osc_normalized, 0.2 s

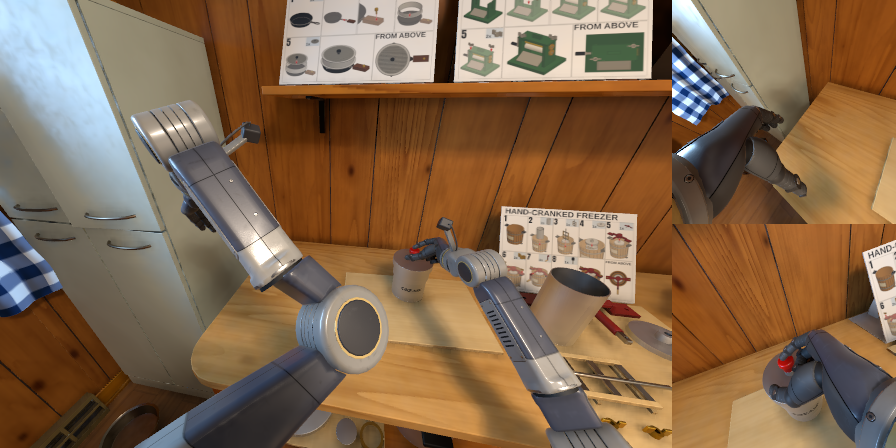R 706 -175 974, 50 64 -59, 81 -58 5, 26, tips 15 19 124, 20 76 125, 7 43 74, -10 41 65, -21 40 59. L 515 256 1139, 24 -23 -94, -59 -80 4, 96, tips 15 12 123, 21 -106 124, 4 -106 125, -13 -107 122, -28 -104 102. Base. Camera 119 9 1363, 89 8 -46, 9 -100 0

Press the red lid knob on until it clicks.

[0.000, 0.000, -0.012, 0.000, 0.000, 0.000, 0.48, 0.000, 0.000, 0.000, -0.008, -0.003, 0.000, 0.000, 0.000, 0.000, 0.000, 0.000, 0.000, 0.000, 0.000, 0.000, -0.003, 0.000, 0.001, 0.000, 0.000, 0.000, -1.00, 0.000, 0.000, 0.000, 0.000, 0.000, 0.000, 0.000, 0.000, 0.000, 0.000, 0.000, 0.000, 0.000, 0.000, 0.000, 0.000, 0.000, 0.000]
